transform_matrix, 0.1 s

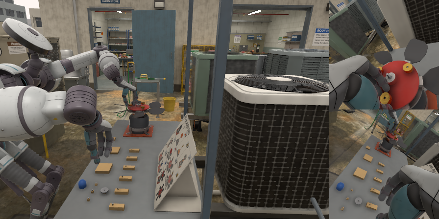R 600 -609 245, 0 0 -100, 30 95 0, 28, tips 21 34 153, 34 82 155, 9 82 154. L 667 143 216, 0 -2 -100, -85 -53 1, 28, tips 21 -33 153, 33 -82 155, 9 -82 154. Base. Camera 752 -1294 637, 10 94 -31, 99 -10 2
right matrix: -0.954 0.299 -0.002 0.600 0.299 0.954 -0.003 -0.609 0.001 -0.003 -1.000 0.245; gripper: 0.028; thumb: 0.021 0.034 0.153; index: 0.034 0.082 0.155; middle: 0.009 0.082 0.154
left matrix: 0.525 -0.851 -0.003 0.667 -0.851 -0.525 -0.017 0.143 0.013 0.012 -1.000 0.216; gripper: 0.028; thumb: 0.021 -0.033 0.153; index: 0.033 -0.082 0.155; middle: 0.009 -0.082 0.154
base: 0.000 0.000 0.000

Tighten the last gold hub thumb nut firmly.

right matrix: -0.954 0.299 -0.001 0.601 0.299 0.954 -0.001 -0.610 0.001 -0.001 -1.000 0.244; index: 0.035 0.081 0.154
left matrix: 0.880 -0.474 -0.006 0.667 -0.474 -0.880 -0.003 0.142 -0.004 0.005 -1.000 0.215; gripper: 0.018; thumb: 0.021 -0.038 0.153; index: 0.033 -0.075 0.154; middle: 0.009 -0.077 0.154
